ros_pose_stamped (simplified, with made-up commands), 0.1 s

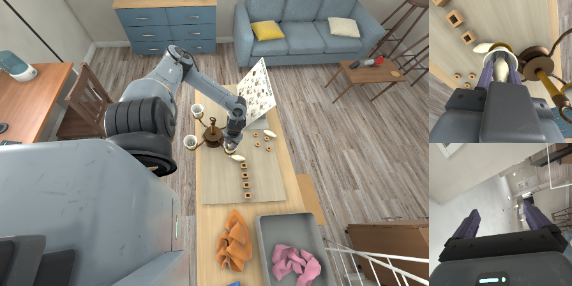R 579 -396 1560, 98 -5 18, 18 24 -95, 94. L 293 453 987, 0 -1 -100, -76 65 0, 34. Base. Head 85 63. Camera 166 62 1801, 4 44 -89, 100 -9 0
right_pose: {position: {x: 0.5794, y: -0.3955, z: 1.5603}, orientation: {x: -0.379, y: 0.518, z: -0.486, w: 0.593}}
right_gripper: {position: 0.0940}
left_pose: {position: {x: 0.2931, y: 0.4531, z: 0.9874}, orientation: {x: 0.419, y: -0.908, z: 0.002, w: 0.002}}
left_gripper: {position: 0.0338}
base: {forward: 0.0000, left: 0.0000, turn_left: 0.000}
head: {pan: 1.483, tilt: 1.108}

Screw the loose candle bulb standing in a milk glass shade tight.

right_pose: {position: {x: 0.5792, y: -0.3956, z: 1.5599}, orientation: {x: -0.379, y: 0.518, z: -0.486, w: 0.593}}
left_pose: {position: {x: 0.2932, y: 0.4541, z: 0.9874}, orientation: {x: 0.199, y: -0.980, z: 0.002, w: 0.002}}
left_gripper: {position: 0.0311}
base: {forward: -0.0001, left: -0.0001, turn_left: 0.000}
head: {pan: 1.481, tilt: 1.108}
